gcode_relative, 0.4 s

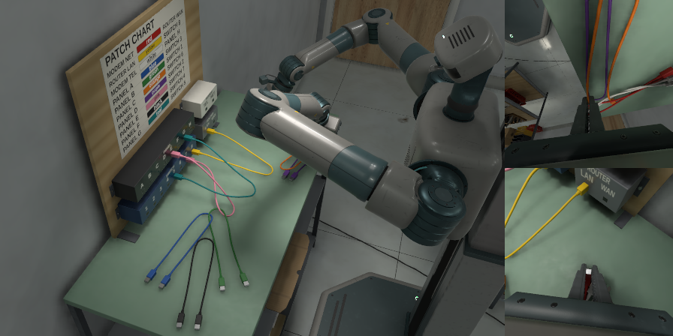R 632 -316 16, 36 23 -90, 54 -84 0, 14. L 391 -318 49, -8 -57 -82, 99 -14 0, 4. Base. Camera 211 977 1054, 24 -70 -67, -94 -34 2

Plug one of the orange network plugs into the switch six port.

T1 G91 G1 X0.0 Y0.0 Z0.0 A0.0 B0.0 C0.0 S0.0
T2 G91 G1 X-0.2 Y1.3 Z-3.0 A-7.6 B1.0 C0.0 S0.0
